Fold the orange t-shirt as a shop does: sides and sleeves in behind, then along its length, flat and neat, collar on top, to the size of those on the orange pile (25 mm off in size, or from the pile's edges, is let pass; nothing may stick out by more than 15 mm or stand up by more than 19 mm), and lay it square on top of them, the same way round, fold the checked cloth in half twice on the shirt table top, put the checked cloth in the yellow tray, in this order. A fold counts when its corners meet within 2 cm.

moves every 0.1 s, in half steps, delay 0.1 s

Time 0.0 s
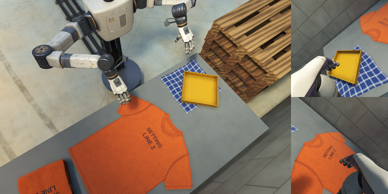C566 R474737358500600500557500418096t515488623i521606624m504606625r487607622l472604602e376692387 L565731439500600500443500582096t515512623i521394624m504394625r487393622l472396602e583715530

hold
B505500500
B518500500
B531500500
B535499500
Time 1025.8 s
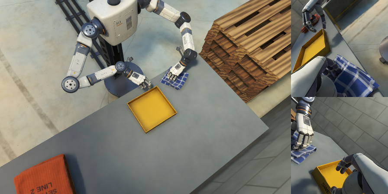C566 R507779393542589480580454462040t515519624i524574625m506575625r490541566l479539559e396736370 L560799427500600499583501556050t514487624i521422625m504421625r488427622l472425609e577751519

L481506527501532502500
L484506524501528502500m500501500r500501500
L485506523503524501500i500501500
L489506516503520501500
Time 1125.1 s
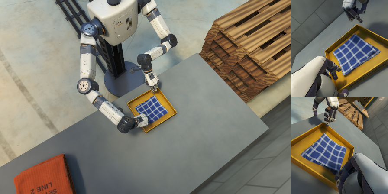C566 R499782327500600500584500554000t521544580i518548625m506544574r490540566l478539559e423734366 L515782391500600500446499584061t516492624i518406627m504425621r488438616l476453598e550761474

Lt499512498i502493498m500480501r500471500l497457497
Lt500505498m500493499r500489498l501485495
Lt500503499l502494497
Rt500500506i499507502m500500503 Ll501497498
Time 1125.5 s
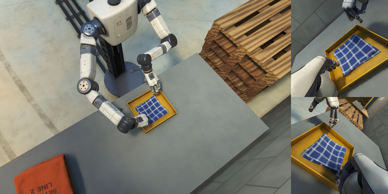C566 R499782327500600500584500554000t521544580i518548625m506544574r490540566l478539559e423734365 L515782391500600500446499584096t515511623i521395624m504394625r488395622l472398604e550761474

Rt498494525i499524504m499501518r500499511l500499504
Rt496472542i501544503m498520541r498510538l500500524
Rt495449537i502545499m498553546r497538553l497522545
Rt496452520i504533497m499554532r496564543l493556541
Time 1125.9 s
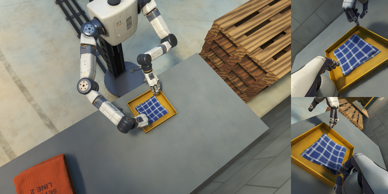C566 R499782327500600500584500554017t518532614i517577629m505551604r490541591l479536574e423734365 L515782391500600500446500584096t515513623i521394624m504394625r488393622l473398604e550761474

Rt498469502i503521495m500539511r498558519l494563520
Rt499487497m500519500r501529502l497542501
Rm500510499r501512498l501517495
Rm500507500l501507496
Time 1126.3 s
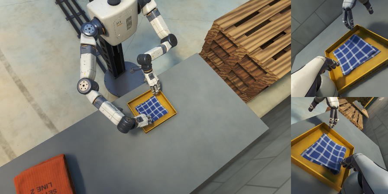C566 R499782327500600500584500554096t515490623i520601626m504602625r487602622l471599605e423734366 L515782391500600500446500584096t515513623i521394624m504394625r488393622l473398604e550761474

hold
Rt500499500
hold
Rl500500501
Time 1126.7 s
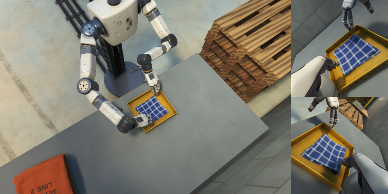C566 R499782327500600500584500554096t515488623i520601626m504607625r487606622l472604602e423734366 L515782391500600500446500584096t515513623i521394624m504394625r488393622l473398604e550761474

hold
hold
hold
Rl499502499
hold
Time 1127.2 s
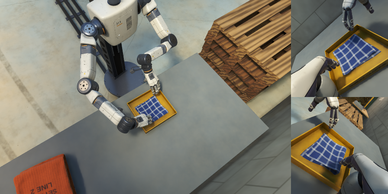C566 R499782327500600500584500554096t515488623i520601626m504607625r487606622l473602603e423734366 L515782391500600500446500584096t515513623i521394624m504394625r488393622l473398604e550761474

hold
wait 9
Rt500502501i501501500m500497500r500498500l500498501 Lt500495501i500503501m500503500r500502500l500503501
R500502500t500512502i501491500m500488500r500488500l501491505 L500502500t500483501i500516501m500512500r500512500l500511505
R500506500m500488500 L500506500m500512500l500511505
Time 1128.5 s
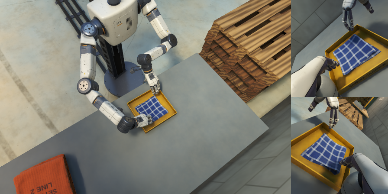C566 R499782327500600500584500554096t515488623i521601626m504606625r487606622l472604602e423734366 L515782391500600500446499584096t515512623i521395624m504394625r488394622l473399604e550761474

R500510500t500513501i500491499m500488500r500489500 L500510500t500486500i500512500m500512500r500511500l499512503
R500512500t500508500i500492499m500488500r500489500l500491503 L500512500t500487500i500510500m500512500r500511500l500512501
R500512500i500489500m500488500r500489500l500491503 L500512500t500485500i500512500m500512500r500511500l500511500
R500512500t500503498i500488500m500488500r500489500l500491502 L500514500t500486500i500511500m500512500r500511500l500510499
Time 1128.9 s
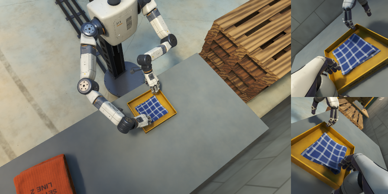C566 R499783327500600500584500554072t515503626i521590625m504591625r487592622l472594607e423735366 L515783391500600500446499584067t515493624i521412626m504409625r488408622l473416610e550761474

R500512500t500508499i500488500m500488500r500488500l500486501e500498500 L500512500500498500500t500489500i500511500m500512500r500512500l500504500
R500512500t500511500i500488500m500488500r500488500l500488500 L500512500t500492500m500512500r500512500l500504500
R500512500t500511500i500495500m500490500r500489500l500490500 L499512498t500499500i500505500m500510500r500511500l500503500
R500512500t500511500i500495500m500495500r500494500l500497500 L500514500t500498500i500504500m500505500r500506500
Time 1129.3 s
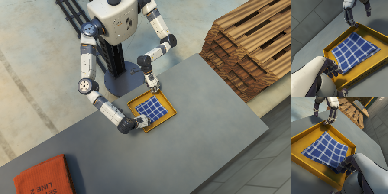C566 R499786327500600500584501554050t515510624i521575625m504576625r487577622l472578610e423735366 L515786391500600500445499584038t515478624i521426626m504425625r488423622l473425609e550762475

R500512500t500511500i500497500m500497500r500497500l500496500 L500512500m500499500r500504500l500502500
R500512500t500502500i500496500 L500512500t501493499i500506499m500500499
R500514500t500501500i500499500l500499500 L500512500t500499500i500502500m500501500
R500512500t500504499i500498499m500498499l500499500 L500512500t500494499i500505499m500504500
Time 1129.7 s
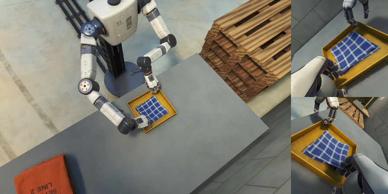C566 R499788327500600500584500554032t515522625i521569626m504570625r487570622l472573609e423736366 L515788391500600501445499584031t515476624i521431625m504428625r488430622l473428609e549763476

R500512500t501512498i500495499m500497499 L500512500t500501500i500499500m500499500e504500502
R501512502t500503500i500499500m500499500 L500512500t500502500i500498500m500501500
R501512502t500506499i500497500m500499500 L500512500
R500512500t499496501i500504501m500502501 L500512500t500502501
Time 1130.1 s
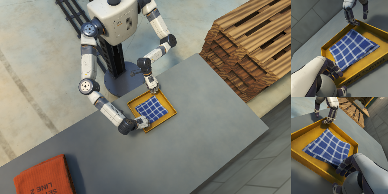C566 R499791327500600500584500554023t516528623i521566625m504567625r487570622l472572609e424738366 L515791391500600500445499584027t515473624i521432625m504430625r488430622l473428609e550764477

R500512500i500503500 L500512500
R500512500 L500512500
R500512500 L500512500
R500512500 L500512500
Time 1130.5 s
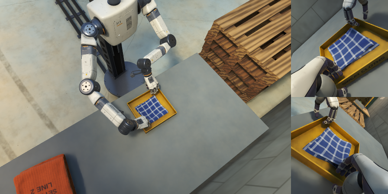C566 R499793327500600500584500555029t515525624i521569625m504569626r487570622l472572609e424739367 L515793391500600500445499584030t515476625i521431625m504431625r488430622l473428609e549765477

R500512500 L500512500
R500510500 L500512500
R500508500 L500510500
hold
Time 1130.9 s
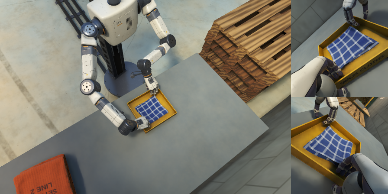C566 R499796327500600500584500554029t515525624i521569625m504569626r487570622l472572609e425740367 L515796390500600501445499584030t515476625i521431625m504431625r488430622l473428609e549766478

R500502500
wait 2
Rt500505500i500496500m500494499r500494500l500495500 Lt500494500i500504500m500504500r500506500l500505500
hold
Ri500496500m500495500r500494500l500495500 Lt500494500i500505500m500504500r500506500l500505500
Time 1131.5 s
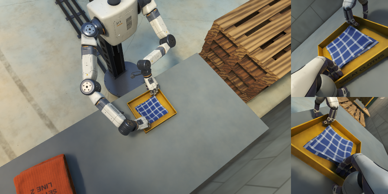C566 R500796327500600500584500554028t515525624i521569625m504568625r487569622l472571609e425740367 L515796391500600500445499584028t515475625i521431625m504432625r488431622l472429609e549766478

Rt500504500i500496500m500496500r500494500l500494500 Lt500495500i500505500m500505500r500506500l500505500
Rt500504500i500496500m500496500r500494500l500494500 Lt500495500i500505500r500506500l500505500
Ri500496500m500495500r500494500l501494500 Lt500495500i500505500m500505500r500506500l500505500
Rt500504500i500496500m500495500r500494500l501494500 Lt500495500i500505500m500505500r500506500l500505500
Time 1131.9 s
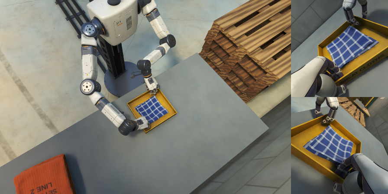C566 R500796327500600500584500554016t515531624i521563625m504562625r487561622l472563610e425740367 L515796390500600500445499584015t515467625i521438625m504438625r488440622l472436609e549766478

Rt500504500i500496500m500496500r500494500l500494500 Lt500495500i500505500m500505500r500506500l500505500
Rt500504500i500496500m500495500r500494499l500494500 Lt500495500i500505500m500505500r500506499l500506500
Rt500504500i500496500m500495500r500495499l500495500 Lt500495500i500505500m500505500r500501499l500506500
Rt500504500i500496500m500495500r500499500 Lt500499499i500505500m500505500l500505500
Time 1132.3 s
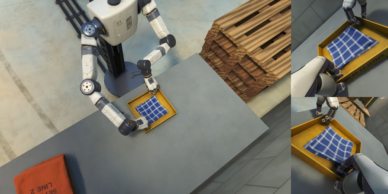C566 R500796327500600500584500554006t515536624i521559625m504556625r487554622l472556610e425740367 L515796390500600500445499584004t515462625i521444625m504443625r488445623l472442609e549766478

Rt500505500i500495500m500496500 Lm500503500
Rt500500499i500495500m500500499 Lt501487496i500505498m500502499r500502499l501503500
Rt500503499m500498499r500498499l500498500 Lt502473490i499511495m500505497r500503499
Rt502516494i499494497m500495497r501497499l500497500 Lt504463482i499517491m500508495r500504498l501502499
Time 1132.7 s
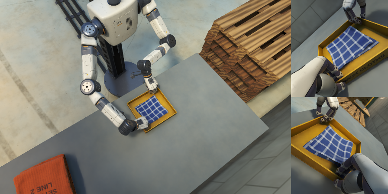C566 R500796327500600500584500555001t515537625i521554626m504553626r487554622l472553610e425740367 L515796390500600500445500584001t516462625i521446626m504446626r488446621l472447610e549766478

Rt503529488i499488494m500491496r501495498 Lt504464481l501503499
Rt505536482i498484492m501489495r501495498l501497499 Lt504464481i500519491m501510495r501505498
Rl502496498 L503500501499498498500r501504498
Rr501494497
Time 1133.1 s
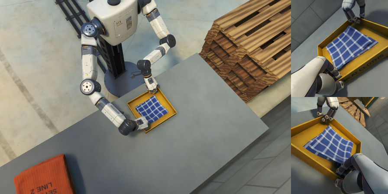C566 R499796327500600500584500555000t515539624i520553625m504553625r488553622l472552610e425740367 L515796390500600501446499584000t515459625i517447625m503446625r487446621l471447610e549766478

Ri503484492 Ll501504499
Rt504534482r501495498l501497499
hold
Ri499486493
